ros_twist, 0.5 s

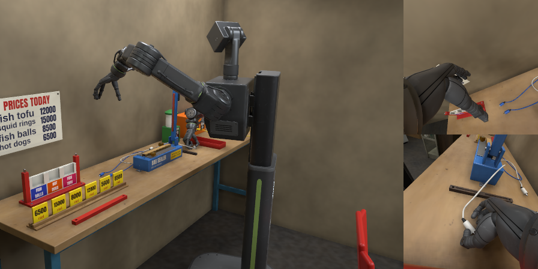R 308 -414 2, -44 4 -89, 49 84 -21, 17, tips 14 19 91, 14 59 91, 5 37 60, -8 35 52, -18 33 47. L 559 102 354, 0 0 -100, -100 0 0, 81, tips 13 10 103, 18 -89 104, 3 -90 105, -11 -90 102, -24 -88 86. Base. Camera -209 1532 627, 23 -94 -26, -97 -25 4

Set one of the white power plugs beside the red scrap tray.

right_twist: {linear: {x: 0.000, y: 0.000, z: 0.044}, angular: {x: 0.00, y: 0.00, z: 0.00}}
right_gripper: {position: 0.018}
right_thumb: {thumb_x: 0.000, thumb_y: 0.000, thumb_z: 0.000}
right_index: {index_x: 0.000, index_y: 0.000, index_z: 0.000}
right_middle: {middle_x: 0.000, middle_y: 0.000, middle_z: 0.002}
right_ring: {ring_x: 0.000, ring_y: -0.002, ring_z: 0.004}
right_little: {little_x: 0.000, little_y: 0.000, little_z: 0.003}
left_twist: {linear: {x: 0.000, y: 0.000, z: 0.000}, angular: {x: 0.00, y: 0.00, z: 0.00}}
left_gripper: {position: 0.081}
left_thumb: {thumb_x: 0.000, thumb_y: 0.000, thumb_z: 0.000}
left_index: {index_x: 0.000, index_y: 0.000, index_z: 0.000}
left_middle: {middle_x: 0.000, middle_y: 0.000, middle_z: 0.000}
left_ring: {ring_x: 0.000, ring_y: 0.000, ring_z: 0.000}
left_little: {little_x: 0.000, little_y: 0.000, little_z: 0.000}
cmd_vel: {linear: {x: 0.000, y: 0.000}, angular: {z: 0.000}}
